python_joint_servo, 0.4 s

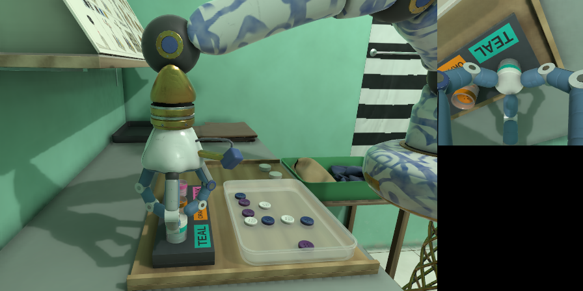R joints -37 64 -35 56 34 68 -30, 634 226 863, 1 0 -100, 81 59 1, 28, tips 0 -24 132, 19 11 132, -17 11 132. Torso joints 525. Base. Camera 570 592 1092, 0 -96 -28, -100 0 2
arm.servo_j([-0.647, 1.126, -0.619, 0.974, 0.595, 1.188, -0.519])
arm.gripper.move(0.028)
arm.move_thumb(0.000, -0.024, 0.132)
arm.move_index(0.019, 0.011, 0.132)
arm.move_middle(-0.017, 0.011, 0.132)
torso.move(0.525)
base.move(0.000, 0.000, 0.000)

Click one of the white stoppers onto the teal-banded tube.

arm.servo_j([-0.653, 1.150, -0.641, 0.966, 0.624, 1.191, -0.528])
arm.gripper.move(0.013)
arm.move_thumb(0.000, -0.001, 0.118)
arm.move_index(-0.009, -0.005, 0.108)
arm.move_middle(0.010, -0.006, 0.107)
torso.move(0.524)
